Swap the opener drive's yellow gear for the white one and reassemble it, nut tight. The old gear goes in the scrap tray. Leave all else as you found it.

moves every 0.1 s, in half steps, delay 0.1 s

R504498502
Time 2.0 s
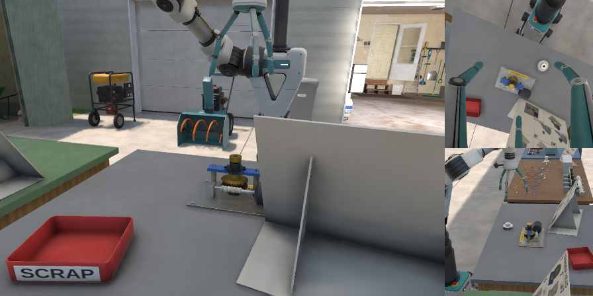C518 R517506437500600500593500463175t500404700i583548700m417548700e457447505

B504499500
B515496500
B529492500
R496502496 B542488500
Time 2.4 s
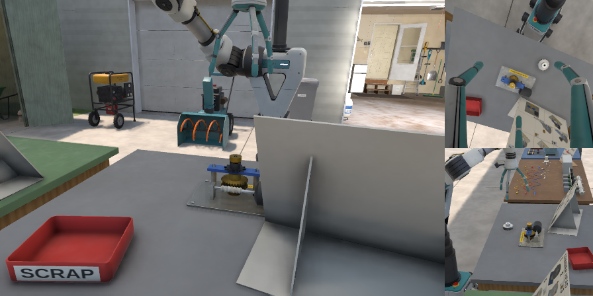C518 R516505435500600500593500463175t500404700i583548700m417548700e456447503

B551485500
B557483500
B558483501
B554485501
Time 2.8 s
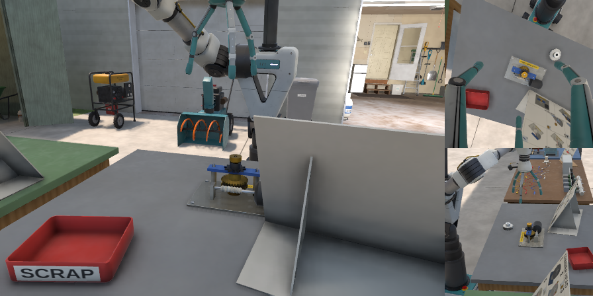C518 R503506418500600500593500463175t500404700i583548700m417548700e442447486

B546487500
B535490500
B522494500
hold
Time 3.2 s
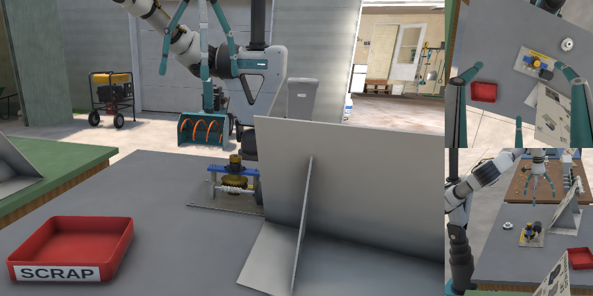C518 R489506402501600500593500463175t500404700i583548700m417548700e430447470

hold
hold
hold
hold
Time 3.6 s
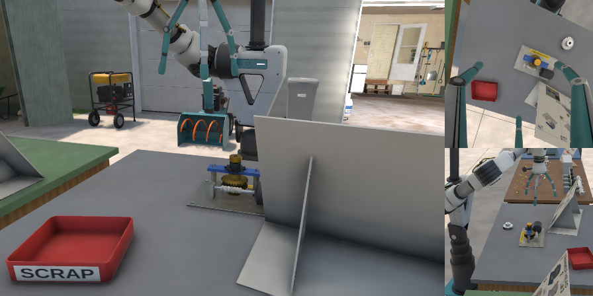C518 R489505400500600500593500463175t500404700i583548700m417548700e429447468

hold
hold
hold
hold
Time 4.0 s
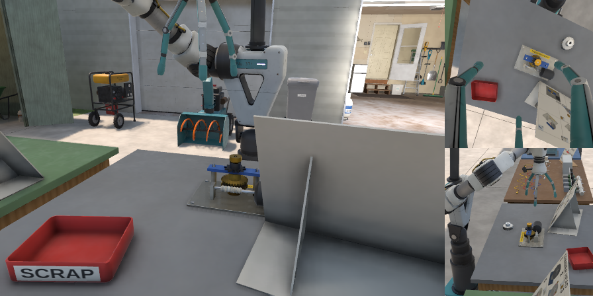C518 R489506400500600500593500463175t500404700i583548700m417548700e429447468

R514498507500518500500t500501500i499499500m501499500
R527498514500536500500t500507500i494497500m506497500
R537498518500550502500t500512500i490494500m510494500
R543500521500558502500t500511500i490495500m510495500e522472507
R545502521500560500500t500511500i491495500m509495500e523470509
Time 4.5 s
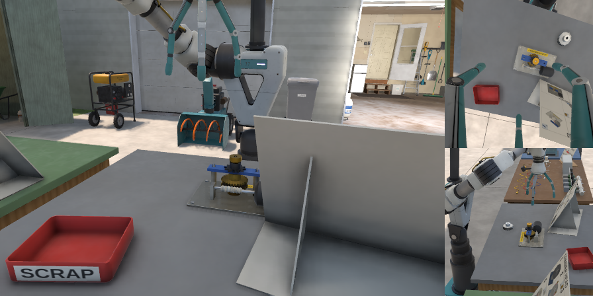C518 R491506402500600500587500450164t500412700i577544700m423544700e430445469

R545506523500562500500t500511500i491495500m509495500e523470509
R543508521500562500500t500511500i491494500m509494500e521472511
R541512520500562500500t500511500i491494500m509494500
R539516518500562500500t500511500i491494500m509494500
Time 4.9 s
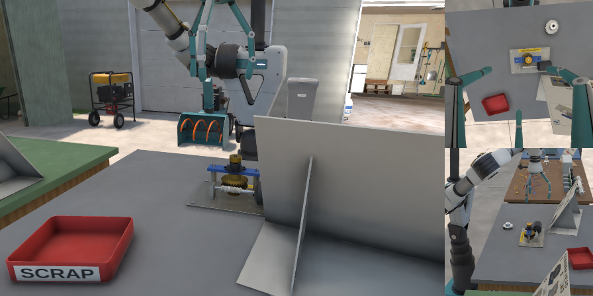C518 R497506404500600500569500428139t500425700i566538700m434538700e434440470

R537522518500562500500t500511500i490495500m510495500
R535526516500562500500t500511500i490495500m510495500
R531530516500562500500t500511500i490495500m510495500e521478509
R529534514500562500500t500511500i490494500m510494500
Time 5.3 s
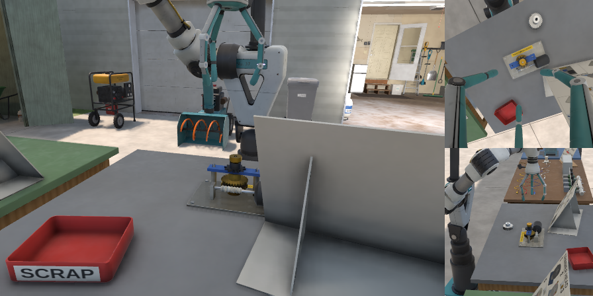C518 R503510407500600500537500407107t500441700i552530700m448530700e438436471

R523536513498562500500t500512500i490494500m510494500
R521538511498562500500t500512500i490494500m510494500
R517540511500562500500t500512500i490494500m510494500
R516542509500564500500t500512500i490494500m510494500e522482505
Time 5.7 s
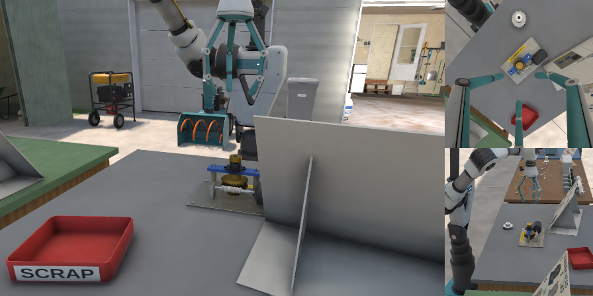C518 R507515409500600500509500400080t500455700i541524700m459524700e442433472

R514542507500564500500t500505500i491495500m509495500e524482505
R514542505498562500500t500504500i495497500m505497500e524482505
R512542505500562500500t500506499i494497499m506497499e524486501
R510544505500562500500t500515496i484491495m516491495e524486501
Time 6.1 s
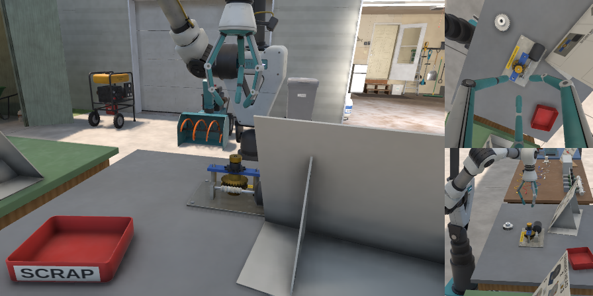C518 R509522410500600500475500403054t500467700i529517700m471517700e446430473

R508544504500562500500t500499500i499500500m501500500
R508544504498562500500i505503501m495503501e508502492
R506544502498562500500e503508488
R504544502500562500500e507506488
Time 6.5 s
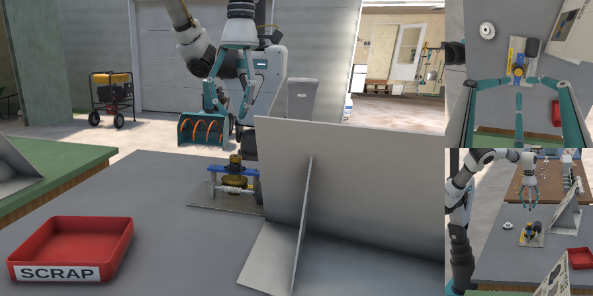C518 R510530411500600500441500420044t500470699i524514699m476514699e450428473

R504544502500562500500e517500491
R504542502500558500500e511504489
R504536502498552500500e501510486
R502526500498538500500e495512488
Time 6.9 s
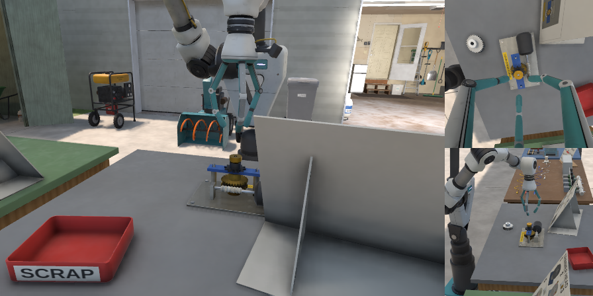C518 R510537411500600500417500444050t500469700i527516699m473516699e452428471

R502516502500524500500
hold
hold
hold
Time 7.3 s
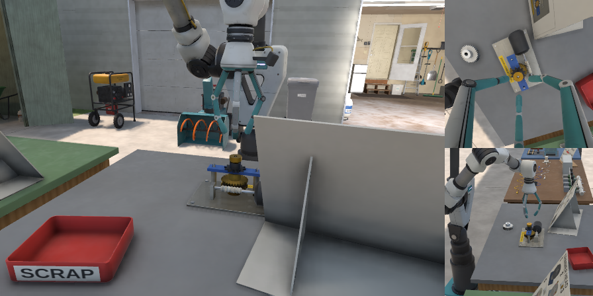C518 R510540411500600500409500458050t500469700i527516699m473516699e452430470

hold
hold
hold
R504498500
R506496502
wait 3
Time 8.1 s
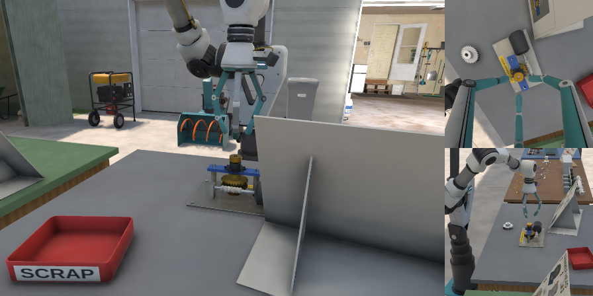C518 R511540411500600500409500459050t500469700i527516699m473516699e452430470

hold
R504520500500518500500t500503500i498499500m502499500
R504542502500538500500t500505500i496498500m504498500
R504566502500560500500
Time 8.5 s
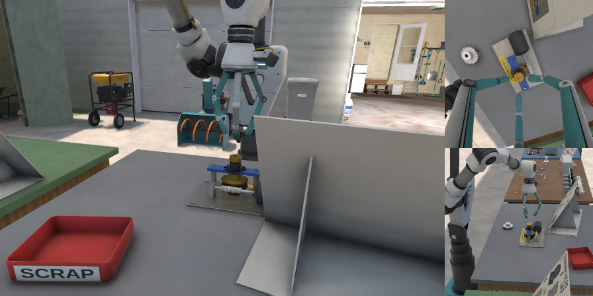C518 R511542411500600500407500463048t500470700i526516699m474515699e452430470

R504576502500570500500i497498500m503498500e551494483
R504572502498562500500t500507498i492495498m508495498e551496483
R502560502498546500500t500503500i497498500m503498500
R502538502498526500500t500504501i497498501m503498501
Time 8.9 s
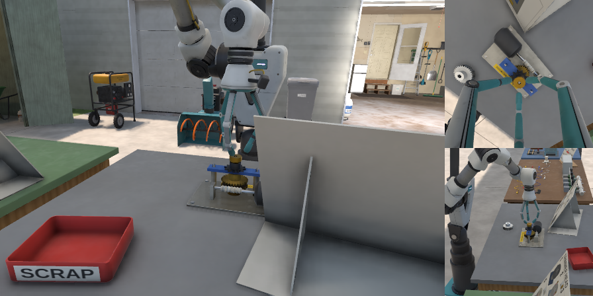C518 R511553411500600500400500496032t500477698i519511698m481511698e459429467

Rt500502501i499499501m501499501
Rt500505500i497498500m503498500
Rt500502499
Rt500506498i492496498m507496498
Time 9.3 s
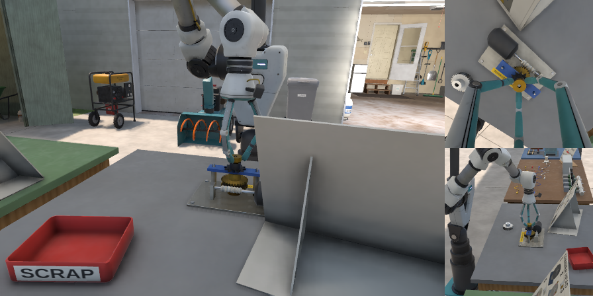C518 R511557411500600500400500504029t500480700i519511699m482511699e462429466

Rt500510496i487492495m513493495
Rt500511497i485491495m515491495
Rt500511497
Ri485492495
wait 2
R502498500500454502500
R502498500500408502500e449536479
R502498502500368500500
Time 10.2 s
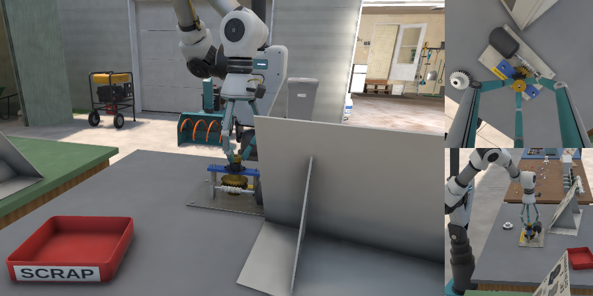C518 R511557411500600500400500500026t500482699i517510699m483509699e461429466

R502498502500352500500t500508498i489492496m513494496e425558474
R502498502500346500500t500507498i490492496m512495496
R502498502500346500500e435562476
R502498500500346500500m512495496
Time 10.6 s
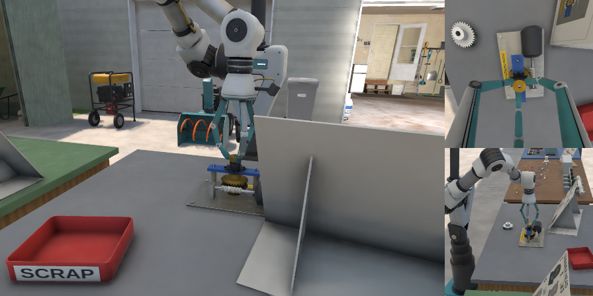C518 R511557411500600500434500425026t500481699i517511699m483509699e450437462

R502498500500344500500e449560479
R502498500500344500500
R502498500500344500500e459556482
R504498502500344500500
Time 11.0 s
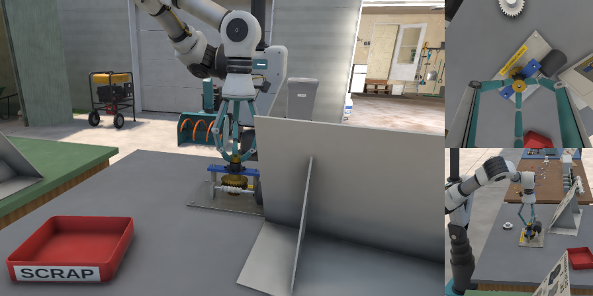C518 R511557411500600500511500401026t500481699i517511699m482509699e442446459

R504498502500344500500e465552486
R504498502500344500500t500508498i490492497m514496496
R504498502500344500500t500510497i488491496m516495495e477550485
R504498502500344502500t500511497i487489495m518494494
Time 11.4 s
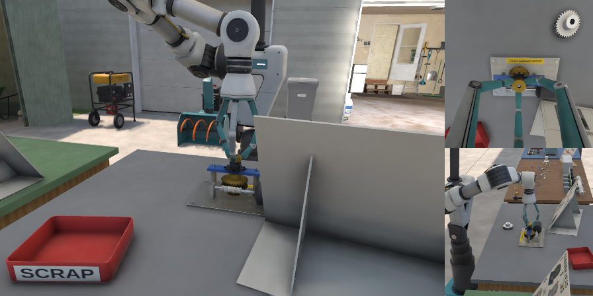C518 R511557411500600500575500434026t500481699i517510699m482509699e436455457

R504498502500344500500t500512496i486489494m518493494e477548489
R504498502500344500500
R504498502500344500500e480544491
R504498502500342500500
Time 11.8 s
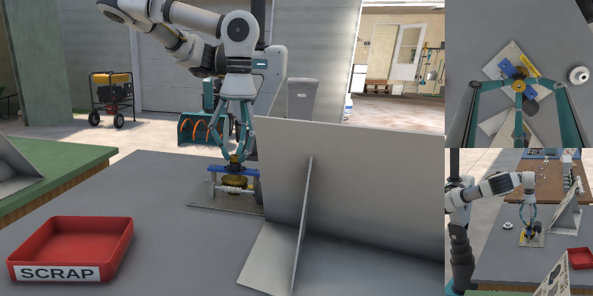C518 R511557411500600500598500522026t500481699i517509699m483510699e433462455

R504498504500342502500e488536491
R504498504500344500500
R502498504500344500500e488538493
R502496504500344500500
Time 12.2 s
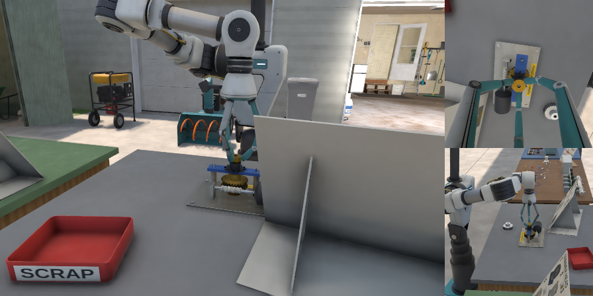C518 R511556411500600500549500587026t500481699i517509699m483509699e431468453

R502498504500344500500e488534495
R502498502500344500500
R502498502500350500500e492528496
R502498502500390500500i485491494
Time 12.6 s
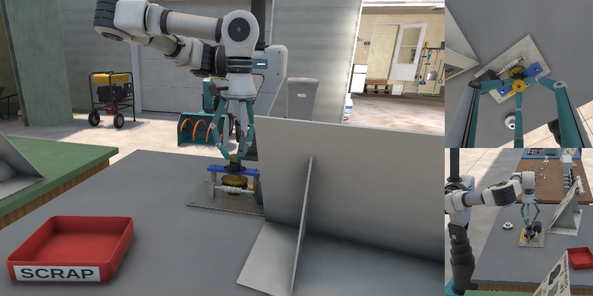C518 R511556411500600500478500598026t500481699i517509699m483509699e429474452

R502498502500436502500
hold
R502498502500490500500
hold
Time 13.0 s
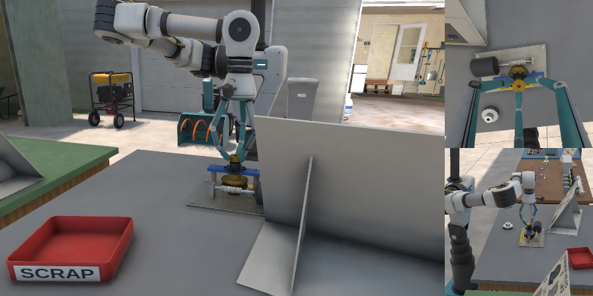C518 R511556411500600500435500576026t500481699i517509699m483509699e429476451

hold
hold
R502498502500524502500t500509498i488494496m512494496
R502498502500550502500t500503499i496498499m504498499
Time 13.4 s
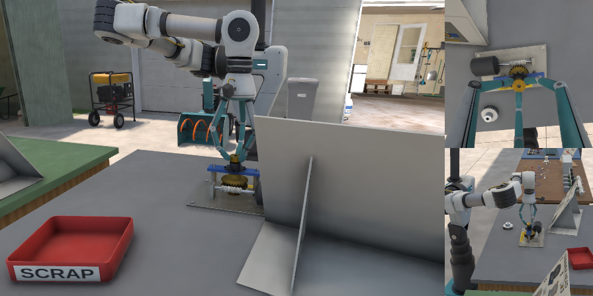C518 R511556411500600500435500576026t500481699i517509699m483509699e429476451

R502498502500590502500t500499500i500501500m499500500
R502498502500620500500t500499500i501501500m499501500e504476506
R502498502500642500500t500499500i501501500m498501500
R502498502500650500500t500499500i502501500
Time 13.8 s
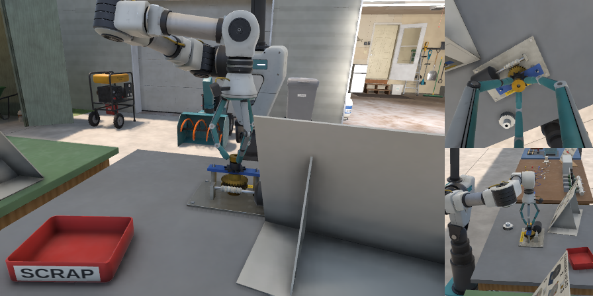C518 R511556411500600500477500597030t500478699i519510699m482511699e429474452

R502498502500654500500i501501500m499500500e508468508
R502498500500656500500
R502496500500656502500e512462509
R504498502500656500500
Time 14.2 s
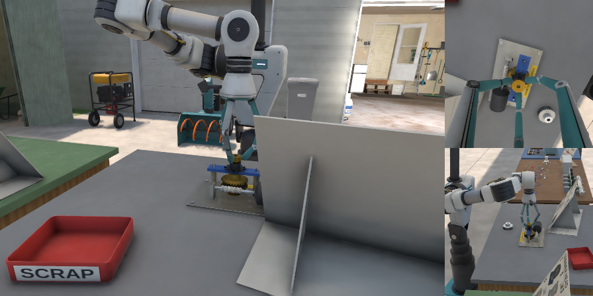C518 R511556411500600500556500583033t500477699i520511699m481511699e430469453

R502498500500656500500e516460509
R502498500500656500500
R502496502500656500500t500499500i501501500m499501500e519454511
R502498502500658500500
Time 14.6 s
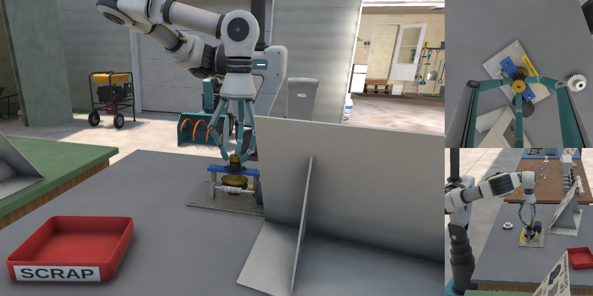C518 R511556411500600500599500514033t500477699i520511699m480511699e433463454

R502498500500658500500
R504498502500656500500m499500500e523454513
R502498500500656500500t500499500i500501500m499500500
R504498500500656500500
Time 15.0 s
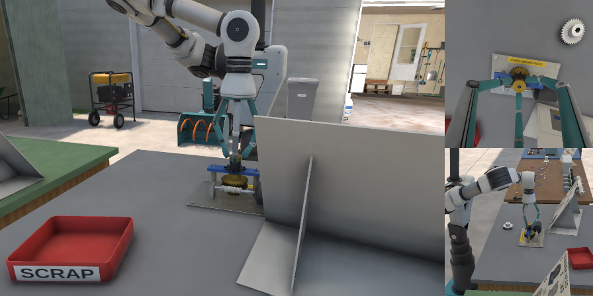C518 R511556411500600500583500444035t500476699i521512699m479512699e436456456

R502498500500656500500e531450516
R502498502500656500500
R502496500500656500500e541444518
R502498502500656500500
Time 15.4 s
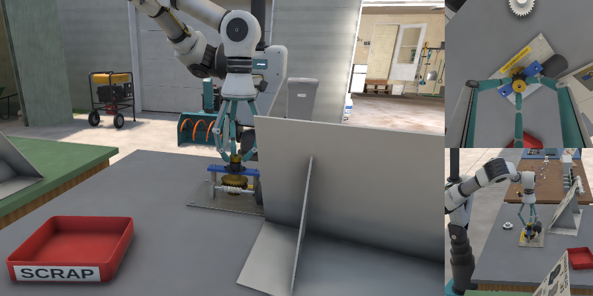C518 R511556411500600500503500400036t500475699i521512699m479512699e441448459

R502498500500656500500e551444521
R502498500500656500500t500502500i498499500m502499500
R502498500500656500500t500504500i497498500m504498500
R502496500500650500500t500504500i497498500e565448522
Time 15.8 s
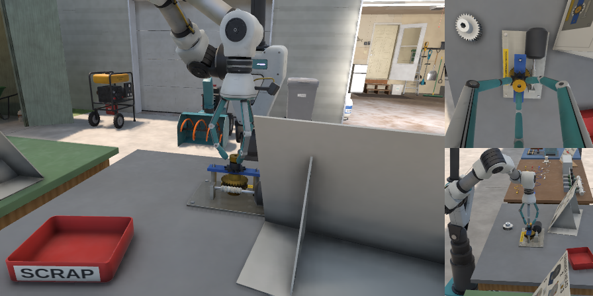C518 R511556411500600500427500431034t500476699i520512699m479512699e448439462

R502498502500610500500t500500501i500499500m501500500
R502498502500564502500t500503499i494497498m505497498
R502498502t500507498i491495497m508495497
Rt500504499i494497499m504497499
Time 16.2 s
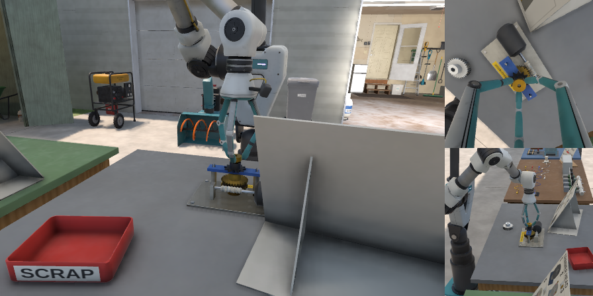C518 R511556411500600500402500481029t500479699i519510699m483510699e457432465

Rt500503499i494497499m504497499
Rt500504499m505497499
R502498502500492500500i493497498
R502498502500452500500
R502498502500404500500i492497498e445540483
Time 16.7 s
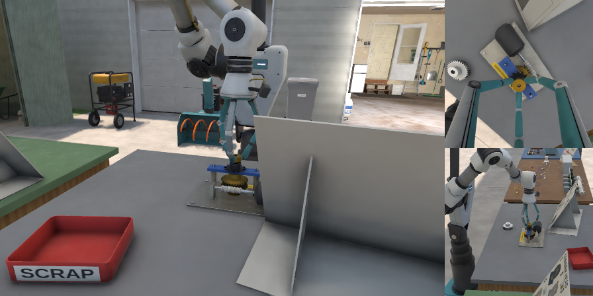C518 R511556411500600500401500483028t500479699i519510699m483510699e458431465

R502498502500366500500m506497498
R502498502500346500500e433562474
R502498502500340500500t500505499i493494498m507498498
R504498500500336500500t500504499m506499498e443564477
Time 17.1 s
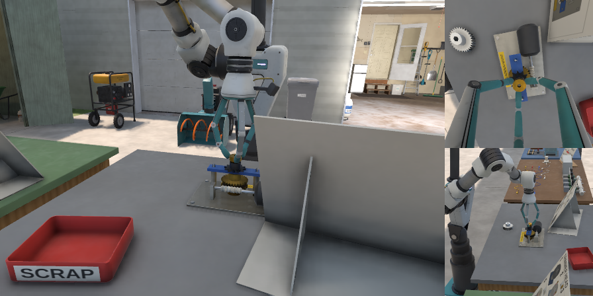C518 R511556411500600500428500431028t500480699i518512699m483509699e449438462

R504498500500336500500i492492497m508499498
R504498500500336500500t500505498i491491496m509498497e455560479
R504498502500336500500m510498497
R504498502500336500500e465554484
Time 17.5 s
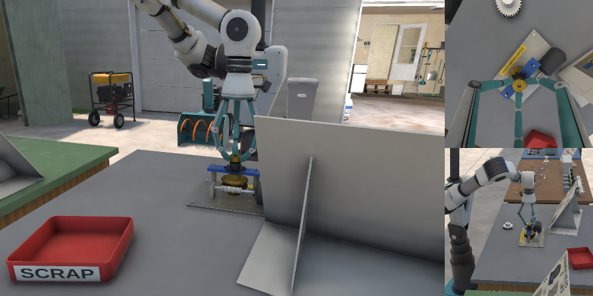C518 R511556411500600500507500400028t500480699i518512699m482509699e441448459

R504498502500336500500i492491497
R504498502500336500500m511498497e475552485
R504498502500336500500
R504498504500336502500e479548487
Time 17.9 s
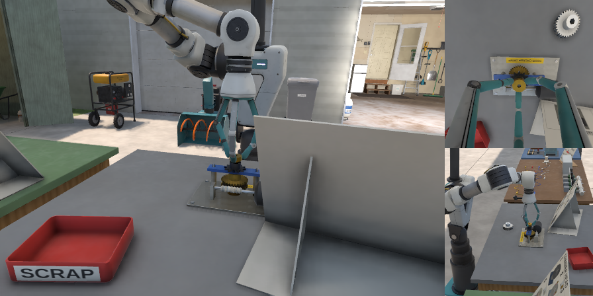C518 R511556411500600500582500442028t500480698i518511699m483509699e435456456

R504498504500336502500
R504498504500336502500e481548489
R502498504500334500500e480546491
R502498504500334500500m511499497
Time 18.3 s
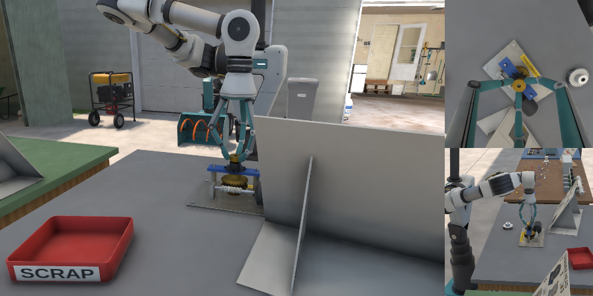C518 R511556411500600500599500515028t500480698i518510699m483509699e432464454

R502498504500336500500e484540493
R502498504500336502500
R502498502500336502500e488536493
R502498502500336502500
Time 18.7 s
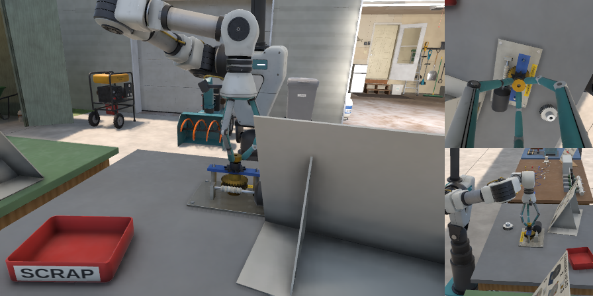C518 R511556411501600500541500591028t500479698i518510699m483509699e430470453

R500498502500336502500e492534494
R500498502500344500500
R500498502500384500500
R500498502500432500500
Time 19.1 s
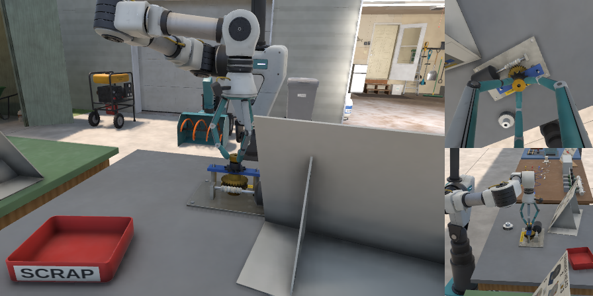C518 R511556411500600500456500590027t500479698i518510699m484510698e429475452

hold
hold
hold
hold
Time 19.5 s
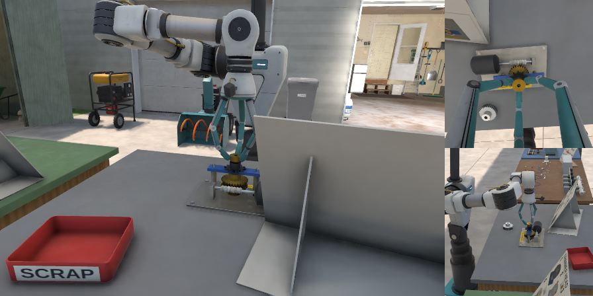C518 R511556411500600500432500573027t500479699i519509699m484510698e428478451

R502498500500524500500t500504499i493494497m507499498
R502498500500552500500t500501500i498498500m502500500e504486502
R502498500500590500500t500499500i500501500m499500500
R502498500500620500500t500499500i501502500m499500500e506470506
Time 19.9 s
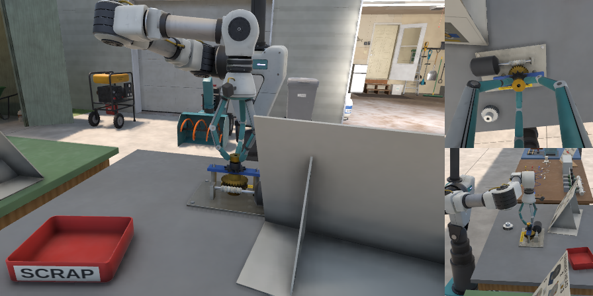C518 R511556411500600500438500579028t500479699i519508699m484510699e428477451

R502498502500642500500t500498500i502502500m498500500
R502498502500652500500
R502498502500656500500e508466508
R504498500500658500500t500501500
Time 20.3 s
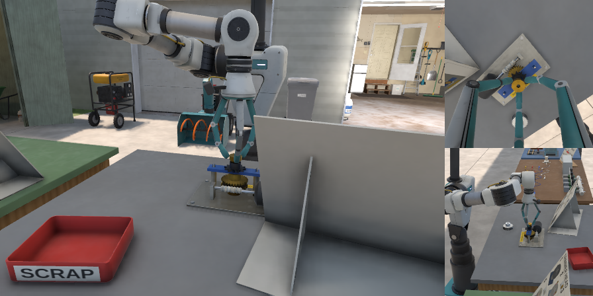C518 R511556411500600500492500600032t500477699i520510699m482511699e429473452

R504496500500658502500e514458509
R504498500500658500500
R502498500500656500500e514462509
R502498502500656500500
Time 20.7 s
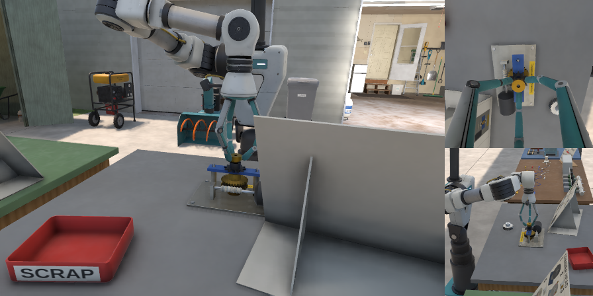C518 R511556411500600500577500564033t500477699i521510699m481511699e431467453

R502496502500658500500t500499500i501501500m499500500e515458511
R502498502500658500500m499500500
R502498500500658500500e517456513
R502498502500658500500
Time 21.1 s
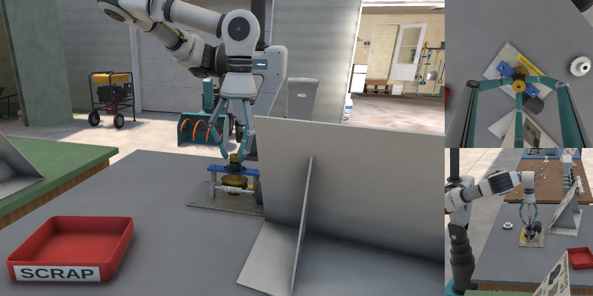C518 R511556411500600500599500485034t500477699i522511699m480512699e434460455

R504498500500658500500e525452513
R502498500500658500500t500499500i500501500m499501500
R502498500500658500500e531446518
R502498502500656500500
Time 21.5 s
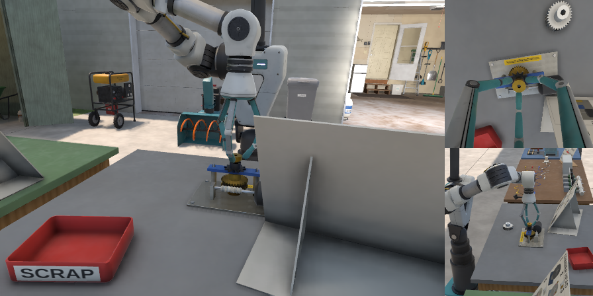C518 R511556411500600500554500416035t500476699i522511699m480512699e438453457

R502498500500656500500m499500500e539446518
R502498502500658500500
R502498502498658500500e547444521
R502498500498658500500t500501500i498499500m502499500
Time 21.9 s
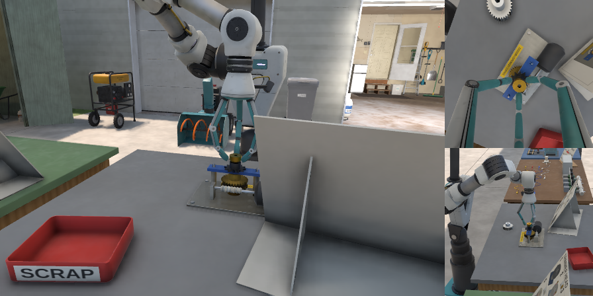C518 R511556411500600500473500404036t500476699i522512699m479512699e444444460

R502498500498656500500t500503500i496498500m504498500e559442523
R502496500500650500500
R502496500500610500500t500503500i496498500m503498500
R502498500500566500500t500500501i498499499m501499500
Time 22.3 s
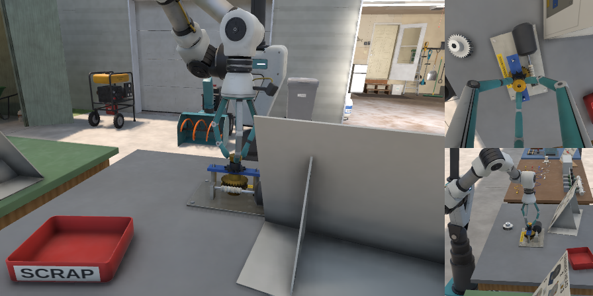C518 R511556411500600500415500447031t500478699i520511699m481511699e452435463

R502498502t500504499i492497498m506496498
hold
Rt500506498i491496498m507496498
Rt500505499
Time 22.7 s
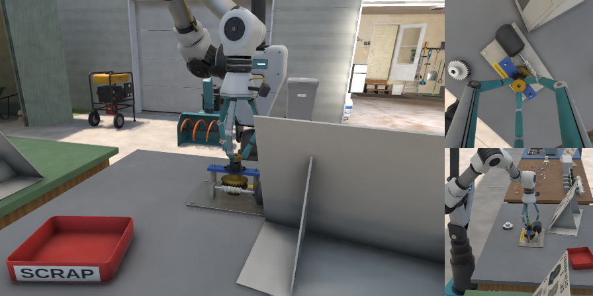C518 R511556411500600500401500483028t500479699i518510699m483510699e456432465

R502498502500490500500
R502498502500450500500t500504499e479520491
R502498502500402500500
R502498502500364500500e441554477
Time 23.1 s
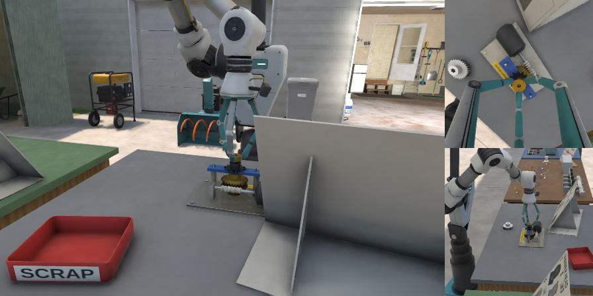C518 R511556411500600500403500477028t500480699i518510699m483510699e455433464

R502498502500346500500i492494497m508496498
R502498502500340500500t500505499i491493497m509495498e439564474
R502498502500336500500t500506498i489492496m510495497
R502498502500336500500m511494496e451562479
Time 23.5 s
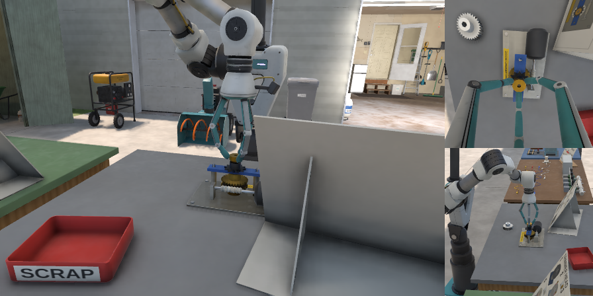C518 R511556411500600500445500416027t500480699i518510699m483510699e446441461

R502498502500336500500
R502498502500336500500e463558482
R502498502500334500500m510495497
R502498502500334500500e469554484
